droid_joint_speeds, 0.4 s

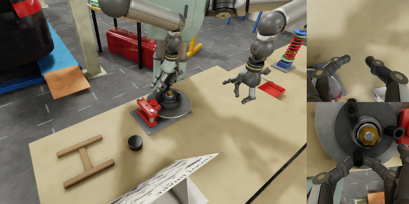R joints 103 -5 -108 133 -71 -4 -86, 257 15 140, 4 -3 -100, 65 -76 5, 13, tips 0 -16 144, 23 78 145, 0 15 146, -23 86 142. L joints 128 69 -132 133 -78 5 -7, 376 344 194, 0 1 -100, 92 40 0, 28, tips 0 24 145, 23 -102 129, 0 -22 147, -23 -102 129. Torso joints 798. Base. Camera 1030 42 707, -74 -10 -67, -14 99 1

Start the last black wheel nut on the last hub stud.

[-0.03, -0.01, -0.03, -0.01, 0.01, -0.04, 0.00, 1.00, 0.000, 0.000, 0.000, 0.000, 0.000, 0.000, 0.000, 0.000, 0.000, 0.000, 0.000, 0.000, 0.00, 0.00, 0.00, 0.00, 0.00, 0.00, 0.00, 0.78, 0.000, 0.000, 0.000, 0.000, 0.000, 0.000, 0.000, 0.000, 0.000, 0.000, 0.000, 0.000, 0.000, 0.000, 0.000, 0.000]
